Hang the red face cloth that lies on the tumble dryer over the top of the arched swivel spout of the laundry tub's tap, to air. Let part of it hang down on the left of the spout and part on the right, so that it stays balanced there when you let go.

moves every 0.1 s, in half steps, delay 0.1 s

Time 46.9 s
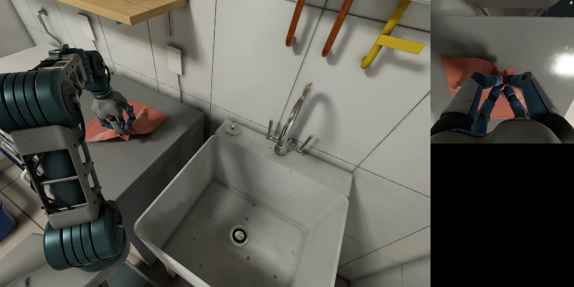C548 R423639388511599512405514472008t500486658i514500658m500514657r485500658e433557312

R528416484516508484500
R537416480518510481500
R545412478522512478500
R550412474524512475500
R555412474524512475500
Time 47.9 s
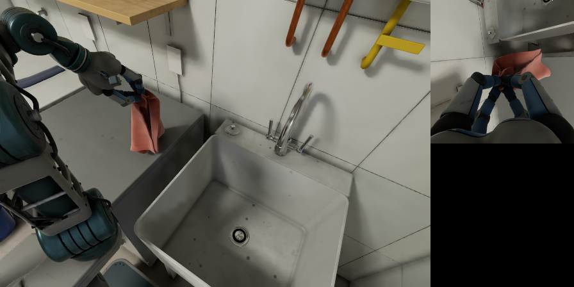C548 R448594377548576544415552503008t500486658i514500658m500513657r485500658e434550292

R576428481524514475500e498502464
R581434484524512475500e496506459
R587438486523512476500e495510458
R592444489523512476500e492510458
R593450492522510478500e491508460
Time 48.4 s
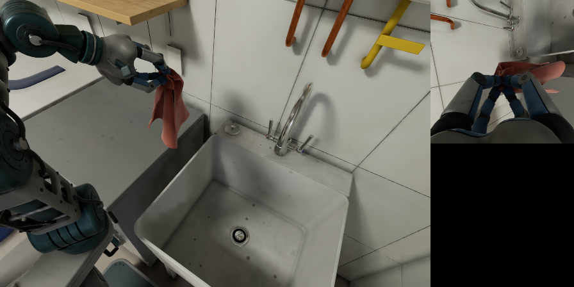C548 R473574373568552552430566526008t500486658i514500658m500513657r485500658e434552280

R596456494523510481500e501506466
R601460494523510481500
R604466496521508480500
R603466498520508482500
R600466498520508482500
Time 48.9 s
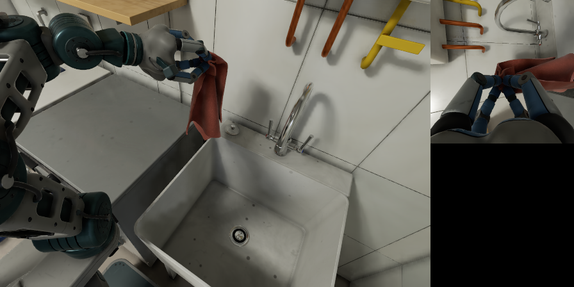C548 R500563372579530553444570544007t500486658i514500658m500513657r485500658e436552274

R593468499520508482500
R575476498515506486500
R554484499510504490500
R528490500
R509496501504500498500
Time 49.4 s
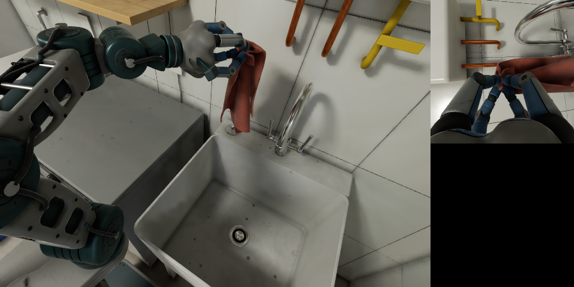C548 R518558372584516551454570554007t500486658i514500658m500513657r485500658e439551275

hold
hold
hold
hold
hold
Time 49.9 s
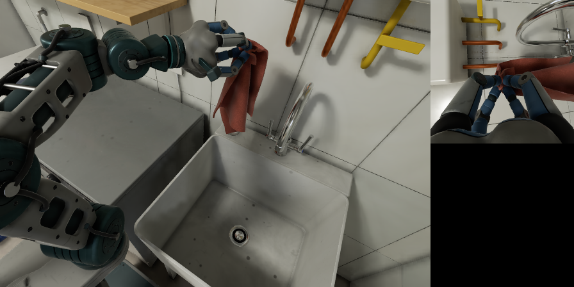C548 R518557372584515552454570555007t500486658i514500658m500513657r485500658e439551275

R523496500504492498500
R551492500506484494500
R582490494507474492500
R597488492508468491500
R604488480508470491500
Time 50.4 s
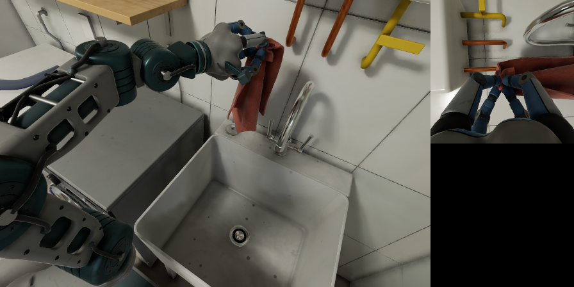C548 R533555372575508565449570550007t500487658i514500657m500513657r485500658e446551269

R602488467507474492500
R593492459505480496500
R585496453504486498500
R582498451504490498500
R580498449503490499500
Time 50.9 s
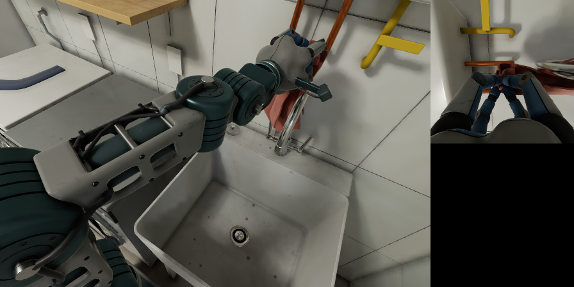C548 R557554362565503576444570544007t500487658i514500657m500513657r486500658e461551266

R580502449501490498500
R580508449501492498500
R574522453500490500500
R566536458497488501500
R552554466496488502500
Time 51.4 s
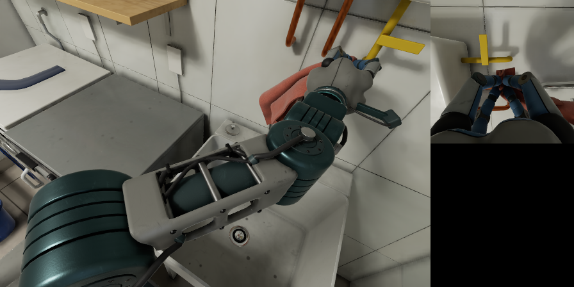C548 R577558350557505582440571538007t500487658i514500657m500513657r486500658e479555262

R536566477496486502500
R518570489496486502500
R511574493494488503500
R504578498494488503500
R501578498494488503500
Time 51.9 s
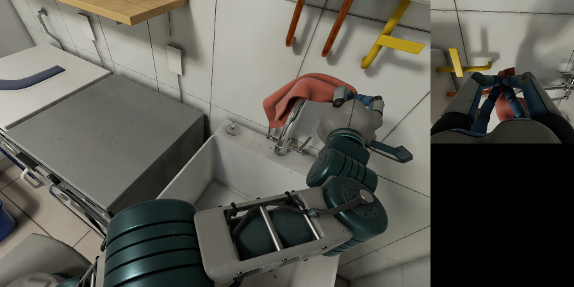C548 R583578347547511587434570527007t500487658i514500657m500513657r486500658e491562260

R500578500493488505500
R500574500493488505500
R502566501494490503500
R501552498495492501500
R500528500497494501500
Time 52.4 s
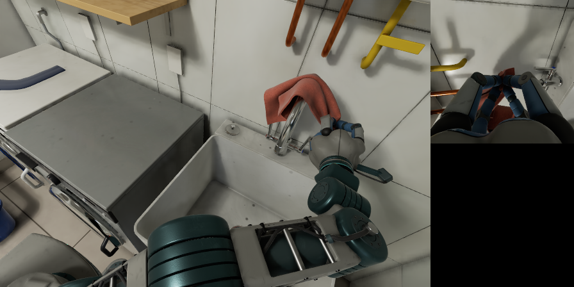C548 R583596347539517591430570517007t500487658i514500657m500513657r486500658e499569259

hold
R500502500
hold
hold
Rt500520487i471500479m500472480r531500478
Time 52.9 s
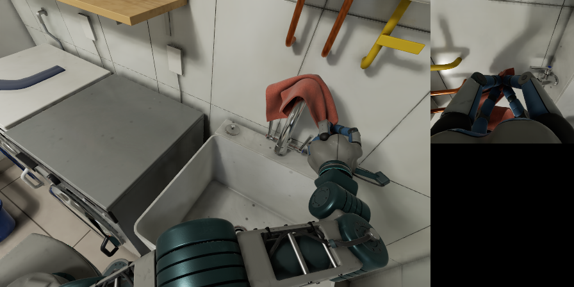C548 R582597347538518591430570516007t500487658i514500657m500513657r486500658e500569259

Rt500502495i492500492m500493493r509500491
Rt500483499i515500499m500515500r486500498
Rt500479500i520500500m500521501r480500499
Rt500478502i522500502m500523502r479500501
Rt500490501i513500501m500514501r487500501
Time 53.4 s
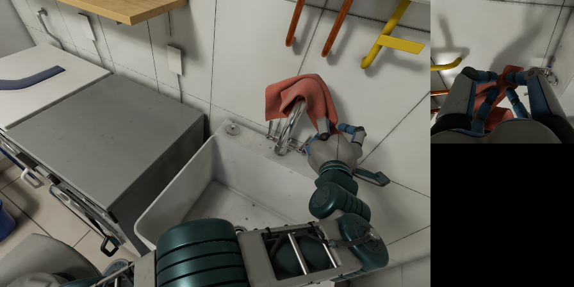C548 R582597347538518591430570515038t500470657i527500656m500527657r472500656e500569259

Rt500498500i504500500m500504500r496500500
Rt500498500i503500500m500503500r497500500
R506500490t500489500i511500500m500511500r489500500
R514500471t500489500
R517498454499502502500
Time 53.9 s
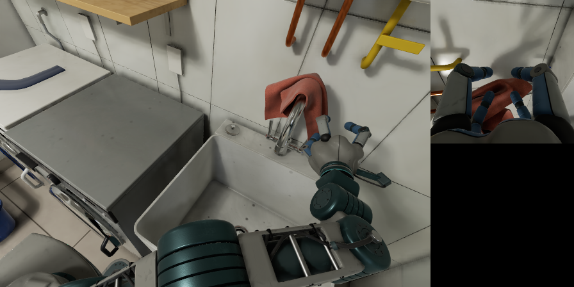C548 R584597344538518591430570516069t500455658i543500657m500544657r457500657e501570258

R514496448499504502500t500499500i503500500m500502500r497500500
R505494447497504501500t500489500i512500500m500512500r488500500
R497494445497506501500t500477500i523500500m500523500r477500500
R482490432497510501500
R467488418496514502500
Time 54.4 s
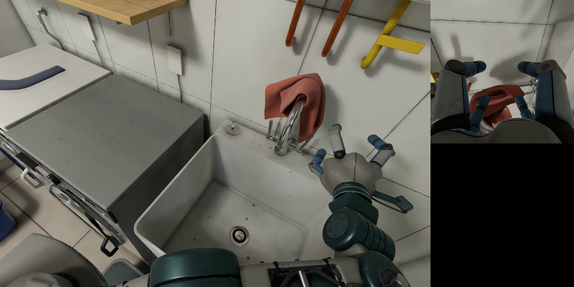C548 R585596328543520588430569519110t500434658i563500658m500564658r437500658e497566249

R458484409495516504500
R457484408494516503500e422458450
R465488422494514503500
R471490442496510502500
R485496470
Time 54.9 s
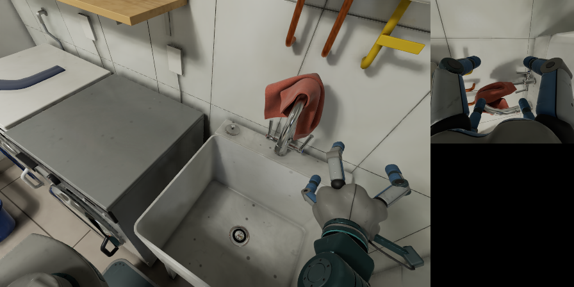C548 R575592306554524580432568526119t500431657i569500657m500569657r431500657e478556238

R496500491499502502500
hold
hold
hold
hold
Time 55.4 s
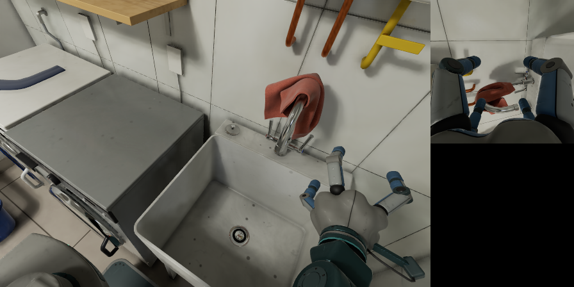C548 R575592305555525580432568526119t500431657i569500657m500569657r431500657e477555238

hold
hold
hold
hold
hold
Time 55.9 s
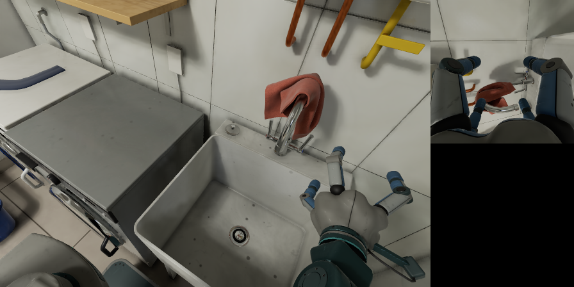C548 R575592305555525580432568526119t500431657i569500657m500569657r431500657e477555238

hold
hold
hold
hold
hold
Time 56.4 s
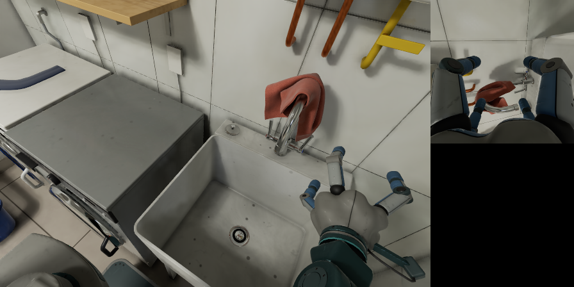C548 R575592305555525580432568526119t500431657i569500657m500569657r431500657e477555238

hold
hold
hold
hold
hold
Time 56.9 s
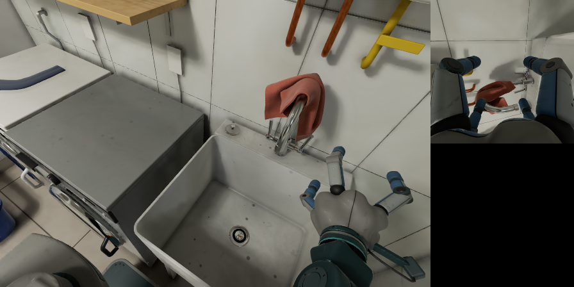C548 R575592305555525580432568526119t500431657i569500657m500569657r431500657e477555238

hold
hold
hold
hold
hold
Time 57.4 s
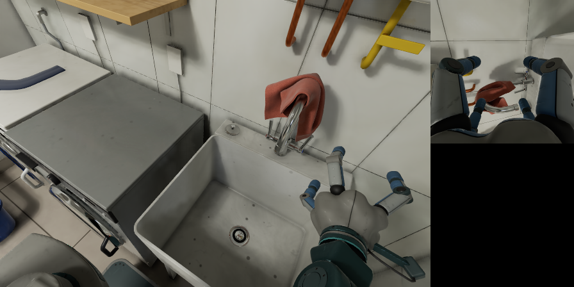C548 R575592305555525580432568526119t500431657i569500657m500569657r431500657e477555238

done
